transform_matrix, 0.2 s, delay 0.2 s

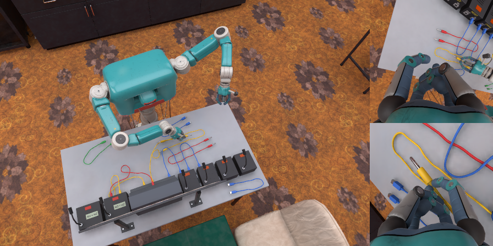R 363 129 54, 9 49 -87, -19 -84 -50, 0, tips 0 18 96, 10 0 122, 0 -16 68, -4 0 119. L 361 415 293, 38 -17 -91, 82 -38 42, 0, tips 0 -18 96, 12 0 123, 0 16 67, -12 0 123. Base. Camera 1033 -185 1659, -42 21 -88, 42 91 1
right matrix: 0.978 -0.189 0.091 0.363 -0.210 -0.845 0.492 0.129 -0.016 -0.500 -0.866 0.054; gripper: 0.000; thumb: 0.000 0.018 0.096; index: 0.010 0.000 0.122; middle: 0.000 -0.016 0.068; ring: -0.004 0.000 0.119
left matrix: 0.418 0.825 0.381 0.361 0.908 -0.381 -0.171 0.415 0.004 0.417 -0.909 0.293; gripper: 0.000; thumb: 0.000 -0.018 0.096; index: 0.012 0.000 0.123; middle: 0.000 0.016 0.067; ring: -0.012 0.000 0.123
base: 0.000 0.000 0.000

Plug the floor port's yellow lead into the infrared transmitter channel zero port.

right matrix: 0.751 -0.574 0.326 0.395 -0.660 -0.647 0.382 0.052 -0.008 -0.502 -0.865 0.107; thumb: 0.000 0.023 0.085; index: -0.003 0.000 0.115; middle: 0.000 -0.016 0.075; ring: 0.009 0.000 0.110
left matrix: 0.418 0.825 0.381 0.361 0.909 -0.381 -0.171 0.415 0.004 0.417 -0.909 0.293; thumb: 0.000 -0.024 0.084; middle: 0.000 0.016 0.075
